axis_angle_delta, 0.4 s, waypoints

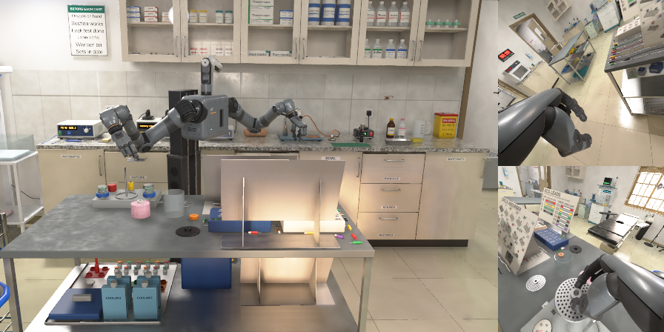R 48 -618 231, 23 35 -91, 76 -65 -6, 7, tips 18 30 124, 25 62 124, 6 45 65, -13 42 59. L 520 286 221, 1 0 -100, -95 30 -1, 12, tips 17 -27 123, 25 -66 125, 6 -44 75, -13 -40 67. Base. Camera 1360 -2064 656, -43 87 -24, 89 45 2

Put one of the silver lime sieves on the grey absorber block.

right position: -4.3 -3.3 -1.7; rotation: 0.20 -0.03 -0.98 8.8; gripper: 0.0; thumb: 0.1 1.0 -0.2; index: -0.1 -1.1 -0.3; middle: 0.0 0.0 -0.1; ring: 0.0 0.1 -0.1
left position: 0.0 0.0 0.0; gripper: 1.2; thumb: 0.0 0.0 0.0; index: 0.0 0.0 0.0; middle: 0.0 0.0 0.0; ring: 0.0 0.0 -0.1
base: 0.0 0.0 0.0
